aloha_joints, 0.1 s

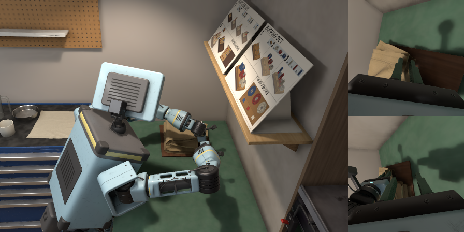R joints 131 28 -115 98 -119 28 119, 632 -24 100, 55 53 -65, -20 -67 -72, 50. L joints 118 11 -99 65 49 -86 32, 713 147 70, 53 44 -73, -28 -72 -63, 18. Torso joints 376. Base. Camera -190 -1099 1241, 40 73 -56, 89 -45 4
[2.053, 0.189, -1.736, 1.139, 0.863, -1.496, 0.554, 0.16, 2.283, 0.494, -2.000, 1.703, -2.081, 0.480, 2.073, 0.45, 0.376, 0.000, 0.000, 0.000]

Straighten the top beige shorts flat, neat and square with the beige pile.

[2.056, 0.188, -1.733, 1.147, 0.864, -1.504, 0.558, 0.16, 2.277, 0.498, -1.993, 1.708, -2.096, 0.481, 2.084, 0.45, 0.376, 0.000, 0.000, 0.000]
